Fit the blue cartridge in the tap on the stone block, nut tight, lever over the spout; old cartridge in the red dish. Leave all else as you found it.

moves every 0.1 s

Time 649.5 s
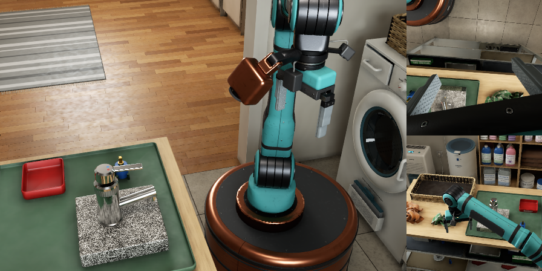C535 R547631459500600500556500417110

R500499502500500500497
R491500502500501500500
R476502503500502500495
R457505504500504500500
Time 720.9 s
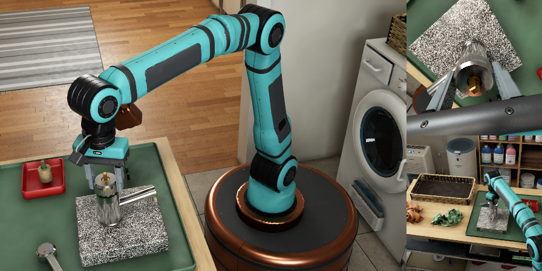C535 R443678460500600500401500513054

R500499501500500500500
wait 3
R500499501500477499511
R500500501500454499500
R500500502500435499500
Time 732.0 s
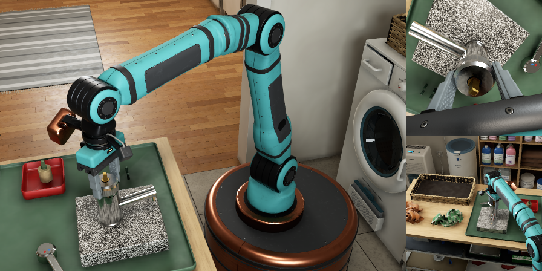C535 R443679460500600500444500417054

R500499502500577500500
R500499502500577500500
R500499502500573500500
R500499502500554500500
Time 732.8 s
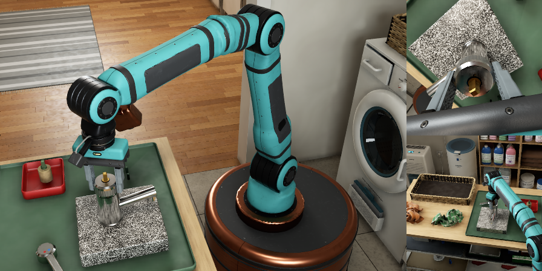C535 R443679459500600500401500513054

hold
R500498502500477500511
R500498502500454500500
R500498501500434500500
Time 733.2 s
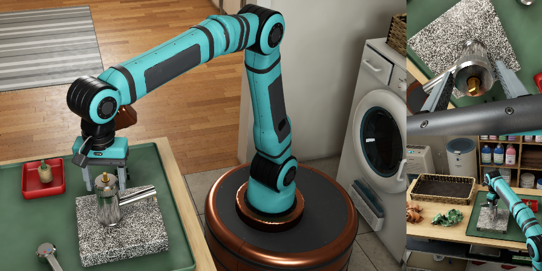C535 R443679460500600500400500495065

R501499501500427500500
R501499501500424500500
R501499501500424500500
R500498501500423500500
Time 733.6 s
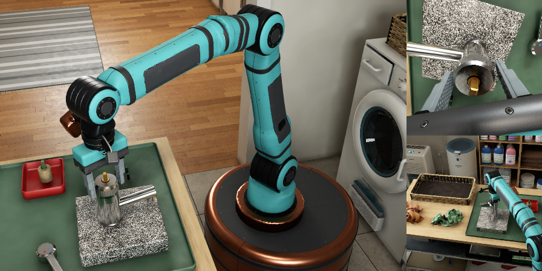C535 R443679460501600500434501425065

R500498501500423501500
R500498501499423501500
R501499501499423500500
R501499501499424500500
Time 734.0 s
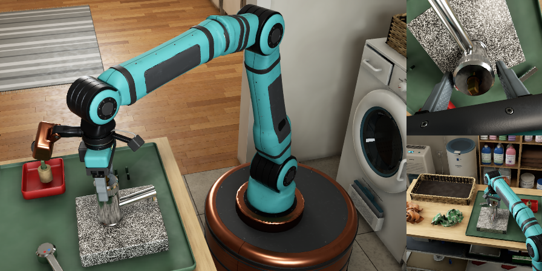C535 R443679460500600501512501401065

R501499501500424500500
R500499501500424500500
R500498502500423500500
R500499502499423500500
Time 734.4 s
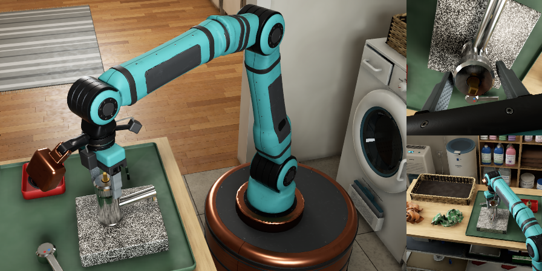C535 R443679460499600501581501442065

R500498502499423499500
R501498501499424499500
R501499501500424500500
R501499501500424500500
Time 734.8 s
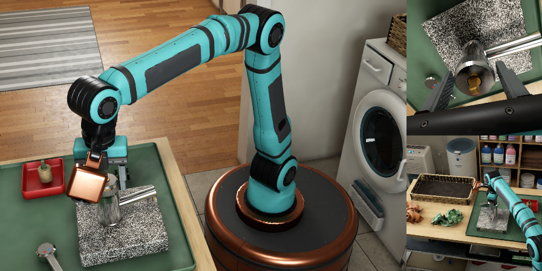C535 R443679460500600500598500521065

R501499501500423500500
R500499501500423499500
R500499501500423499500
R500499501500423500500
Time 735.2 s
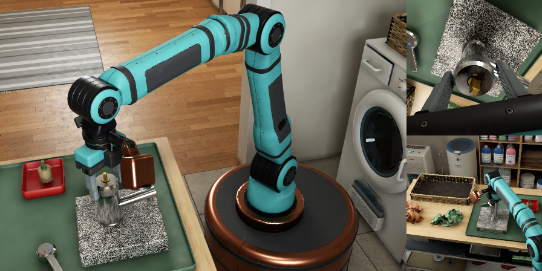C535 R443679460500600500550500587065

R500498501500427500500
R501498501500443500500
R501498501500463500460
R501499501500484500460
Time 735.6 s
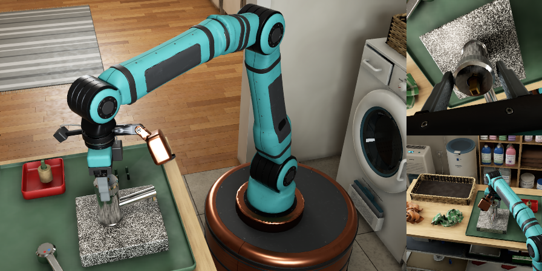C535 R443679460500600499484501599064

R500499501500502500460
R500499501500527500490
R500499501500550500490
R500499501500566500490
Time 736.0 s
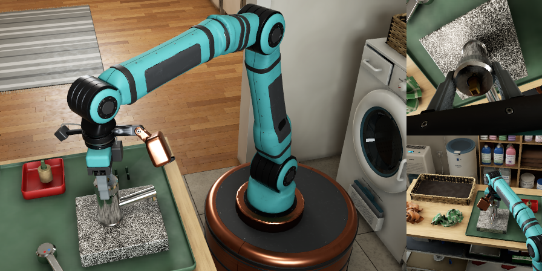C535 R443679460500600499502501600054

R500499501500573500500
R500499501500575500500
R500499501500576500500
R500499501500577500500
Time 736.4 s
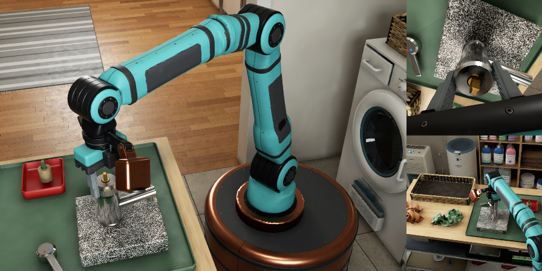C535 R443679460499600500573501568054

R500499501500577500500
R500499501500577500500
R500499501500576500500
R500499501500576500500
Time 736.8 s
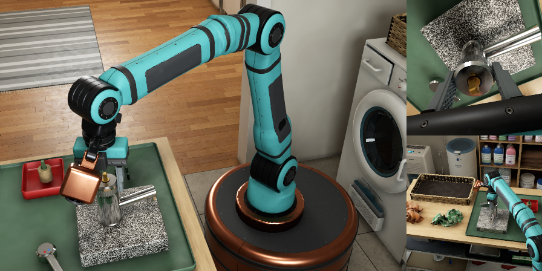C535 R443679460499600500600501491054

R500499501500576500500
R500499501500577500500
R500499501500577500500
R500499501500577500500
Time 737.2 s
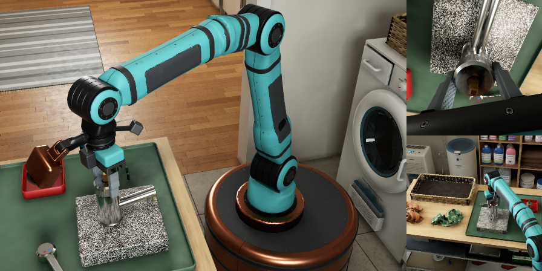C535 R443679460500600500561501421054

R500499501500577500500
R500499501500576500500
R500499501500576500500
R500499501500576500500
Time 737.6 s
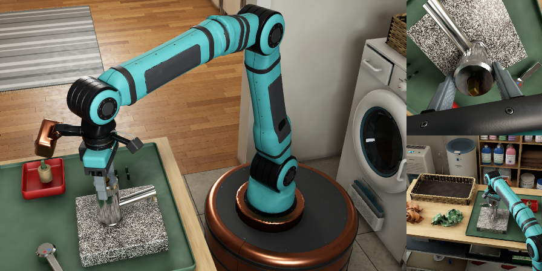C535 R443679460500600501482501402054

R500499501500575500500
R500499501500566500500
R500499501500554500500
R500499501500545500500
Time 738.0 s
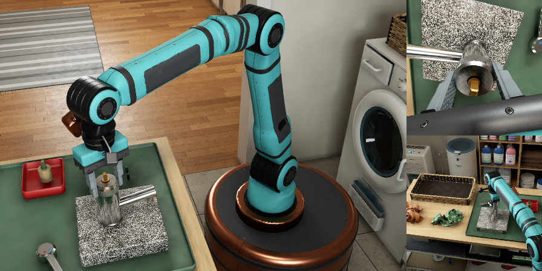C535 R443679460501600500420501440054

R500499501500540500500
R500499501500539500500
R500499501500539500500
R500499501500539500500
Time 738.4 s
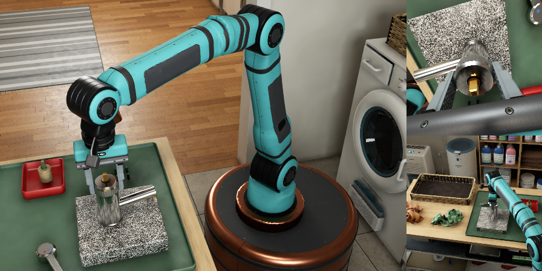C535 R443679460501600500402501479054

R500499501500537500500
R500499501500528500500
hold
hold
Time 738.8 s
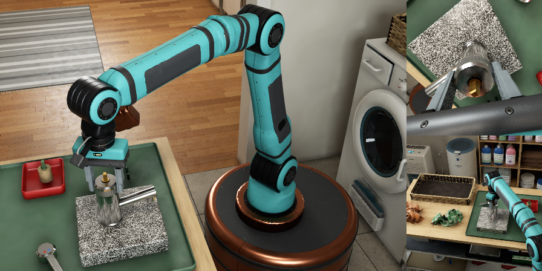C535 R443679459500600500400500509054

hold
R501499503
hold
R500499501500500500500
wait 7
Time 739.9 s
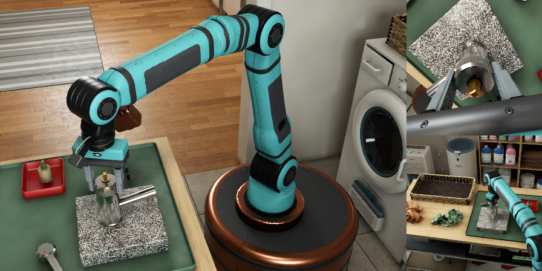C535 R443679459500600500401500512054

R500499501500500500514
hold
hold
hold
hold
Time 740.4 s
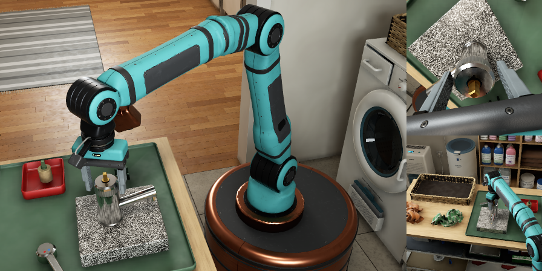C535 R443679459500600500401500512068

R501489502500499500500
R501474503500496500500
R496458500500491500500
R488447495500486500500
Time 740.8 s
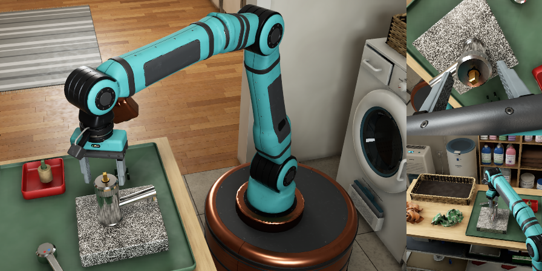C535 R442671459500600500400500506068

R474451485500482500500
R458465475500480500497
R446484468500479500500
R440501465500479500500
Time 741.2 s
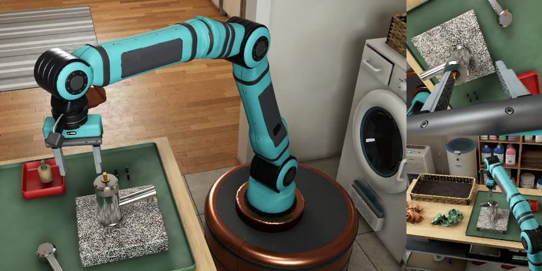C535 R430661451500600500401501485065

R441518466500479500500
R447534469499479500500
R456549474499479500500
R467560481499479501500
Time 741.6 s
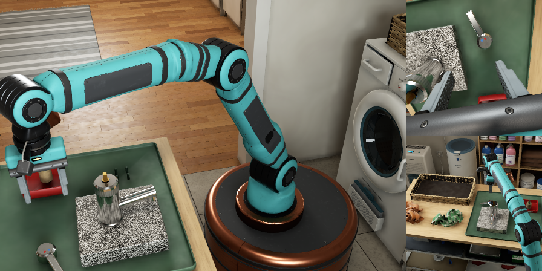C535 R414672441501600500407501463065

R477566488500479501497
R486570493500480501500
R492565497500482500500
R497554499500485500500
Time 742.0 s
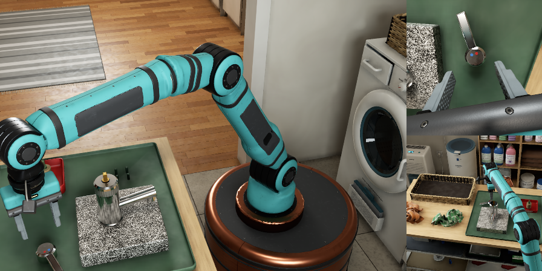C535 R409693438501600501417501444062

R499537501500489500500
R500520501
hold
hold
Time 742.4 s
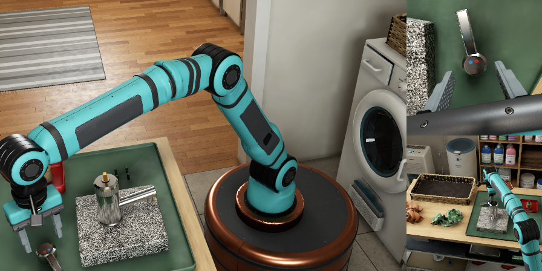C535 R409700438501600501422501438062

hold
R501500501
R501507501499501501500
R501515501499502501500
R500522501
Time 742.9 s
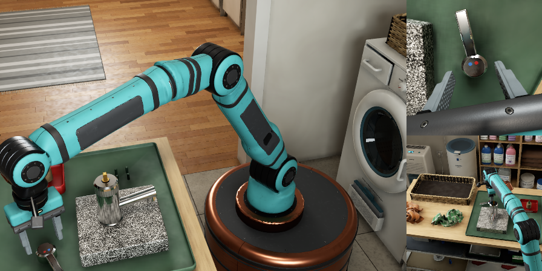C535 R409703438500600500421500438062

R500524502
R500521502500501500500
R500517502
R500510501
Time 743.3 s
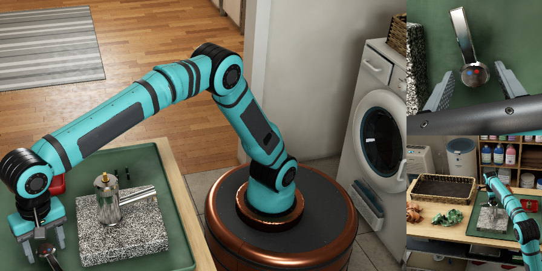C535 R409710438500600500420500439062

hold
hold
R501499501500500500460
R501499501500500500460
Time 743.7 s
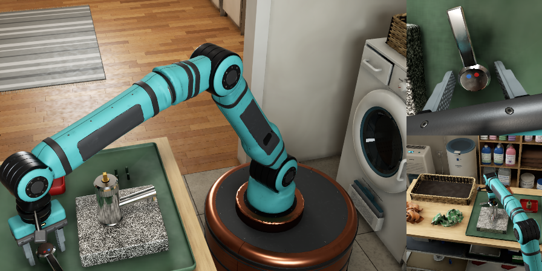C535 R409711438500600500420500440051

R501499501500500500460
R501499501500500500490
R500499501500500500490
R500499501500500500490
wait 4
R501484501500495500500
R501469501500490500500
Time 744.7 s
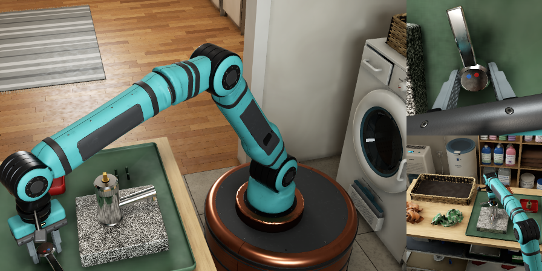C535 R409710438500600501422500438043

R501452501499483500500
R501443502499479500500
R502439502499475500500
R503438503500474500500
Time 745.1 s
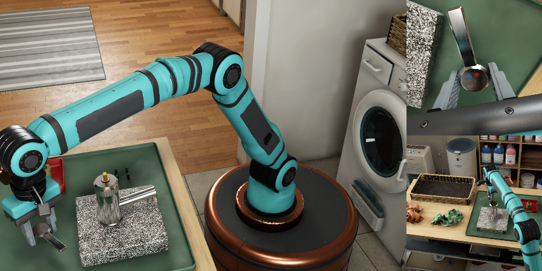C535 R409693438500600500438500422043

R507438505500473500500
R511439508500474500500
R517442511500474500500
R523445515500474500500
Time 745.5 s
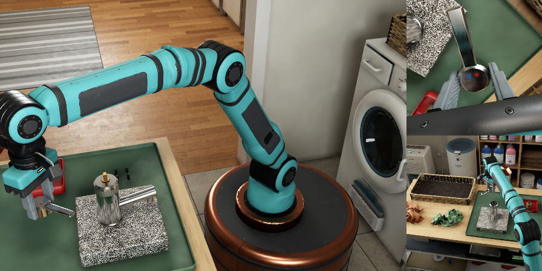C535 R413675440500600500463500407043

R531452520500473500500
R537460524500473500500
R544470528500473500500
R548480530500474499500
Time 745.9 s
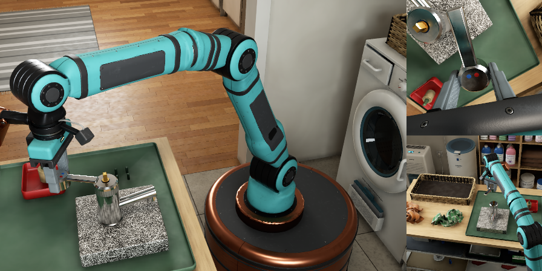C535 R424663448500600500492500400043

R551490531500474499500
R551497531500474499500
R545505528500476500500
R537509523500480500500
